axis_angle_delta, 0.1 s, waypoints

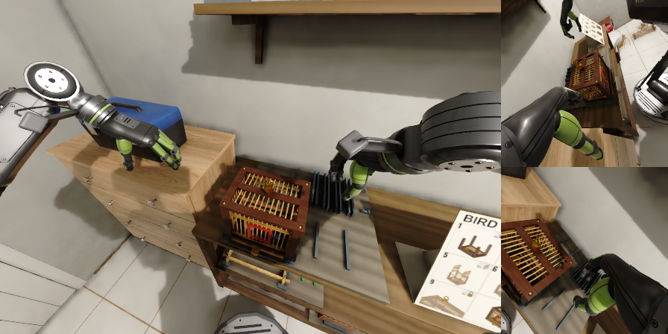R 345 -231 1141, 0 0 -100, 100 -7 0, 39, tips 15 20 124, 24 73 125, 6 73 125, -10 41 66, -22 39 60. L 452 226 1135, 0 0 -100, -1 100 0, 96, tips 15 12 123, 21 -106 124, 4 -106 125, -13 -107 122, -28 -104 102. Base. Camera 106 -6 1425, 74 -5 -67, -7 -100 0

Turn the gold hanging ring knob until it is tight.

done
